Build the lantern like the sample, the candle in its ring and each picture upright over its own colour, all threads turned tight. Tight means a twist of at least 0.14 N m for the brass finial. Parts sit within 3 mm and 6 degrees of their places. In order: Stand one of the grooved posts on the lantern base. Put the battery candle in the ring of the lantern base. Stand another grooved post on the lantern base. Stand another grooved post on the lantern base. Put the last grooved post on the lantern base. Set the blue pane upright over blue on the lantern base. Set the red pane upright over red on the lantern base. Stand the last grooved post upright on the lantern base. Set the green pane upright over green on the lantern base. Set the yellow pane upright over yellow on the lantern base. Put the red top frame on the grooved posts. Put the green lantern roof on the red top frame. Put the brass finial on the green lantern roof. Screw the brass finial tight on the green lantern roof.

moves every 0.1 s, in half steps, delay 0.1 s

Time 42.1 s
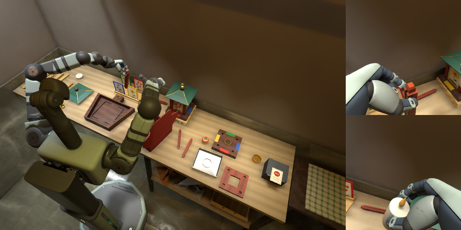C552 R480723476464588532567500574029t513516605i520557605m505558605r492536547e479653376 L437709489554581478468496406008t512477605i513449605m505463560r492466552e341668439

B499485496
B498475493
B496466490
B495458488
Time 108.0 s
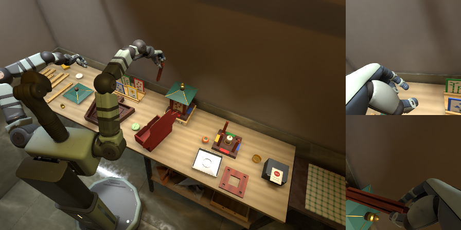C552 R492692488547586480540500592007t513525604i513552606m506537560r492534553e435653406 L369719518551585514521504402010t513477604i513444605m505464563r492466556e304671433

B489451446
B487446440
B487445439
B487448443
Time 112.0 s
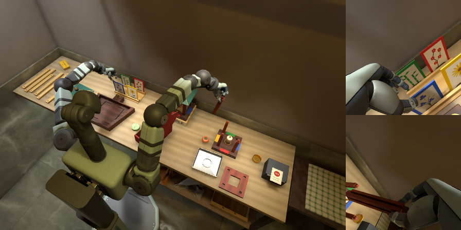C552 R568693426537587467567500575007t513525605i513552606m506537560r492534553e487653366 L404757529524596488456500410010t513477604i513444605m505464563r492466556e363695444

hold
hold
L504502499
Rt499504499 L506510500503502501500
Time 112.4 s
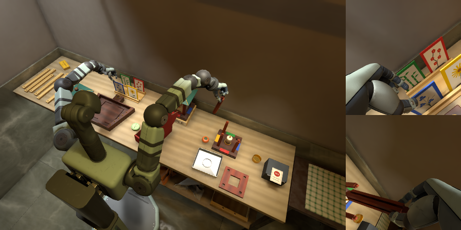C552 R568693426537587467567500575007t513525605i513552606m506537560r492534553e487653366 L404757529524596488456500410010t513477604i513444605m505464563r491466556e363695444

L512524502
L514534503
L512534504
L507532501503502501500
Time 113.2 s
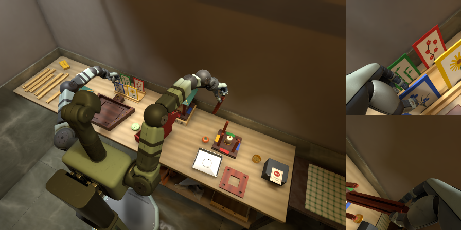C552 R568693426537587467567500575007t512525605i513552606m506537560r492534553e487653366 L407770531523597489454501411010t513477604i513444605m505464563r492466556e366702447

hold
Lt500499500
Lt500496500i500503500
hold
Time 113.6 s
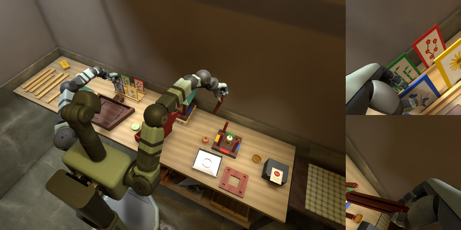C552 R568693426537587467567500575007t512525605i513552606m506537560r492534553e487653366 L407770531523597490454501411009t513476604i513445605m505464563r491466556e366703447

Lt500496500i500503500
Lt500496500i500504500
hold
Lt499497500i500504500
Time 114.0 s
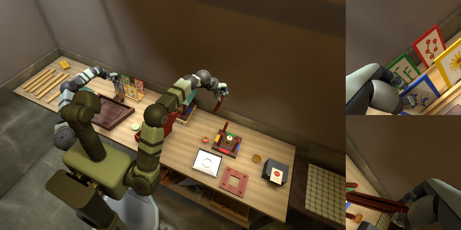C552 R568693426537587467567500575007t512525605i513552606m506537560r492534553e487653366 L407770531523597490454501411003t513472604i513448605m505464563r491466556e366703447

Lt500497500i501504500
Lt500496500i501504500
Rt501504499 Lt500496500i500504500
Lt500496500i500504500
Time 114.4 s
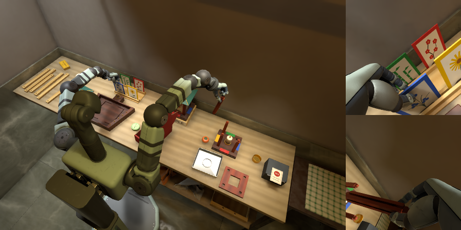C552 R568693426537587467567500575007t512525605i513552606m506537560r492534553e487653366 L407770531523597490454501411000t513468604i514453605m505464563r491466556e366703447

Lt500496500i500504500
Lt500498499i500502499m500500499r500500499
Lm500500498r500500498
R503498497 L500496496
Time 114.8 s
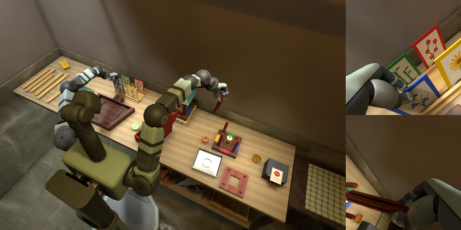C552 R568693426537587467567500575007t513525605i513552606m506537560r492534553e487653366 L407770531523597490454501411000t513467605i514454606m505464562r491466555e366703447

R514498497499498498500 L500480496t500497499i500503499m500500498r500500498
R529500497499496498500 L500462496m500500498
R555502497499490496500 L502450495
R577504497499486492500 L502444495
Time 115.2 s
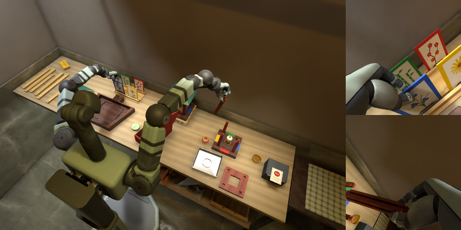C552 R572693426539586467565500576007t513525605i513552606m506537560r492534553e489654366 L407765531523597490454501411000t513467604i514454605m506464560r492466553e366700447

R585518498498486490500 L504438490
R582532499499486492500 L507432480500502500500
R565546500498488494500 L511432459500506500500e479458480
R549558498498492494500 L516436433500508500500e462452470
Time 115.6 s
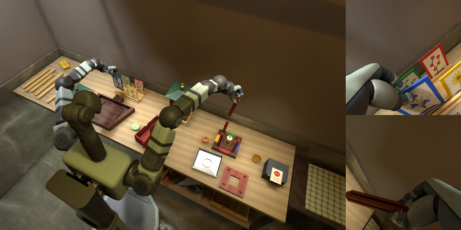C552 R590698427547583470556498583007t513525605i513552606m506537560r492534553e501659368 L408751528523597489453501412000t512467604i514454605m506464559r492466553e365693444

R539570495500494494500 L520438421501510502500e460452464
R535580497500494496500 L521438418501512502500
R534588499501494497500 L524438419500512500500
R534594499499494498500 L524442421500510500500
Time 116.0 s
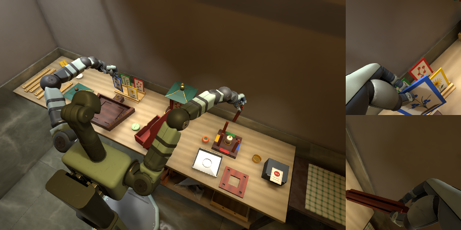C552 R599715427552581472552497585007t513525605i513552606m506537560r492534553e509664370 L412738511521597489446502416000t512467604i514454605m506464559r492466553e355682436

R534594499499494496500 L528440426501512502500
R532592498500494496500 L531438433501512502500
R532590498500494496500 L540436443500512500500
R533590497499494496500 L545434452500512500500
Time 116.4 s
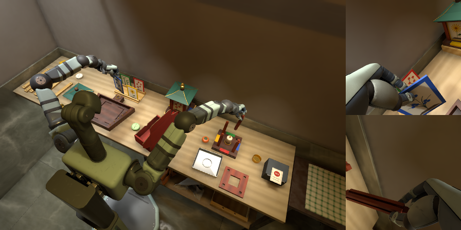C552 R607736427555579473548496588007t513525605i513552606m506537560r492534553e516673373 L419725496519597488439502420000t512467604i514454605m506464559r492466553e350674428

R532586498499494496500 L552432464499512503500
R528578500501494497500 L560430473499514503500
R521556498501496497500 L568428481500514500500
R511534496499498498500 L568430486502512499500
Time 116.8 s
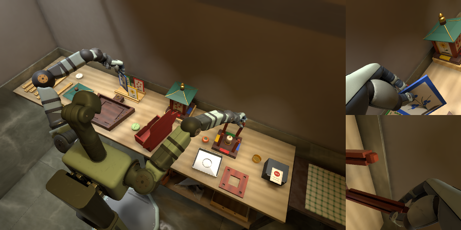C552 R615755427558578475544496590007t513525605i513552606m506537560r492534553e525688377 L433708489517598485431501428000t512467604i514454605m506464559r492466553e360665425

R503514497 L564432487502512499500
L558440488500512500500
L541456490500508500500
L526472494502504499500
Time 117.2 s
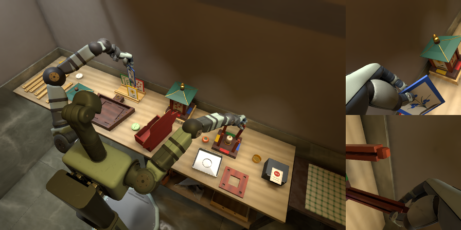C552 R615758427558577475543496590007t513525605i513552606m506537560r492534553e525690377 L445696487515598485426501433000t512467604i514454605m506464559r492466553e371661424

L509486496502502499500
hold
hold
hold
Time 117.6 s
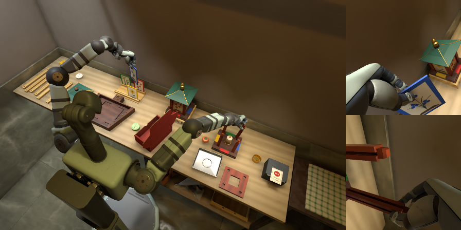C552 R615757427558577475543496590007t513525605i513552606m506537560r492534553e525690377 L448694486515598485425502434000t512467604i514454605m506464559r492466553e375660424

hold
R497498497 L496500500
hold
R497496499 L495500498
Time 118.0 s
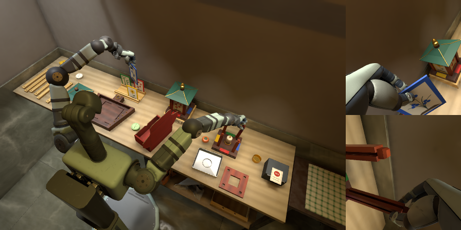C552 R615757427558577475543496590007t513525605i513552606m506537560r492534553e525690377 L447694487515598485425502434000t512467604i514454605m506464559r492466553e375660424

R497496499
hold
hold
R497504497497500497500
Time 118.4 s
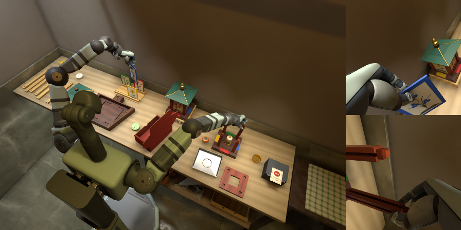C552 R615757427558577475543496590007t513525605i513552606m506537560r492534553e525690377 L447694486515598485425502434000t512467604i514454605m506464559r492466553e375660424

R497514497492502490500
R497514497494502490500
hold
hold
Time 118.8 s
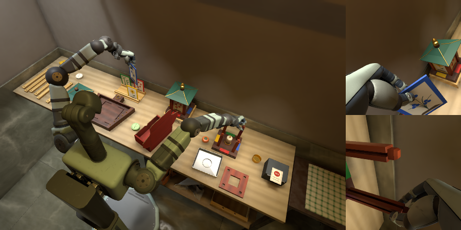C552 R615760427562573472544497590007t513525605i513552606m506537560r492534553e524692379 L447694487515598485425502434000t512467604i514454605m506464559r492466553e375660424

Lt502497499
hold
R499500496
R501504497
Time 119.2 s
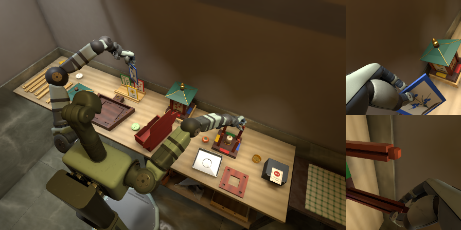C552 R615760427562573472544497590007t513525605i513552606m506537560r492534553e524692379 L447694486515598485425502434000t513467604i514454605m506464559r492466553e375660424

R501510497
R499514496
R499512496
R497510497 Lt500498500
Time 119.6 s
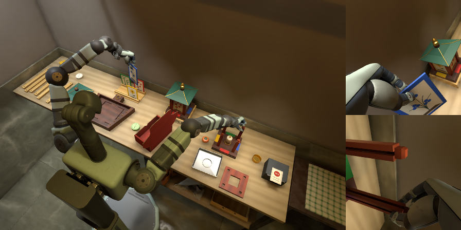C552 R615762427562573472544497590007t512525604i513552606m506537560r492534553e524693379 L447694487515598485425502434000t513467604i514454605m506464559r492466553e375660424

R497506499
hold
hold
hold
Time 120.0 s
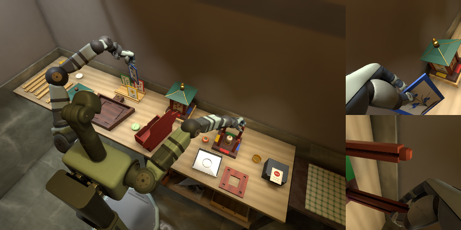C552 R615763427562573472544497590007t512525604i513552606m506537560r492534553e524694380 L447694486515598485425502434000t513467605i514454605m506464559r492466553e375660424

R499492496
R499484496
R499478498
R497478499
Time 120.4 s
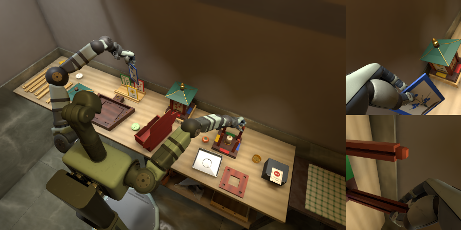C552 R615761427562573472544497590007t513525605i513552606m506537560r492534553e524692379 L447694487515598485425502434000t513467605i514454605m506464559r492466553e375660424

hold
hold
hold
R499500498500500506500
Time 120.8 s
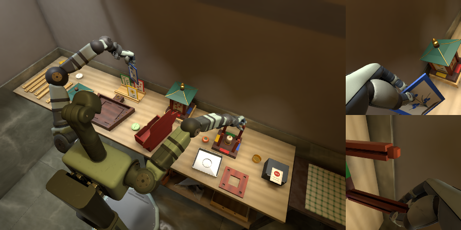C552 R615759427562573472544497590007t513525605i513552606m506537560r492534553e524692379 L447694486515598485425502434000t513467605i514454605m506464559r492466553e375660424

R499500498503498512500
R499498498502498510500
hold
hold
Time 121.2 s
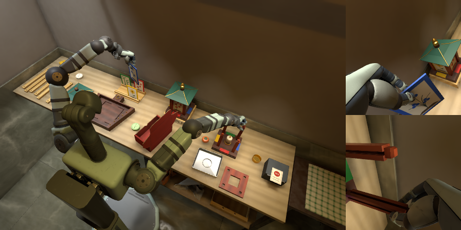C552 R615760427557577473543499590007t513525605i513552606m506537560r492534553e526692378 L447694486515598485425502434000t513467605i514454605m506464559r492466553e375660424

hold
R499500496502500499500
R498504494504500499500
R496510495
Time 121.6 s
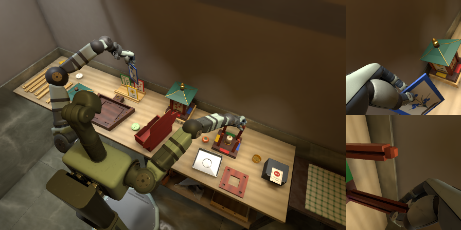C552 R615760427558577474543498590007t513525605i513552606m506537560r492534553e526692377 L447694487515598485425502434000t513467605i514454605m506464559r492466553e375660424

R497514497 Lt499497499
R497514499
R497506499
R497502499
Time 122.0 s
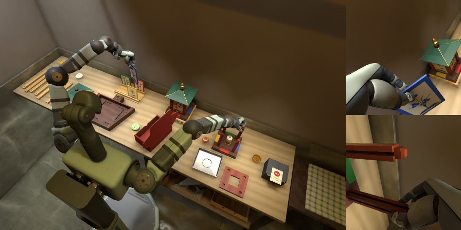C552 R615763427558577474543498590007t512525604i513552606m506537560r492534553e526693378 L447694486515598485425502434000t512467605i514454605m506464559r492466553e375660424

hold
hold
hold
R497504497
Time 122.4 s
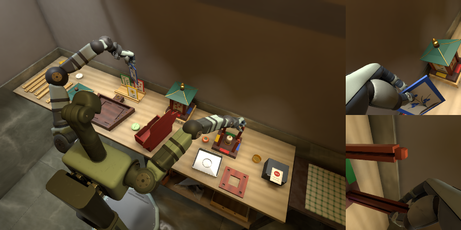C552 R615763427558577474543498590007t512525604i513552606m506537560r492534553e526694378 L447694486515598485425502434000t512467605i514454605m506464559r492466553e375660424

R497506497
R497508499
R499508498t501503499i500498499
Rt500501500i500499500
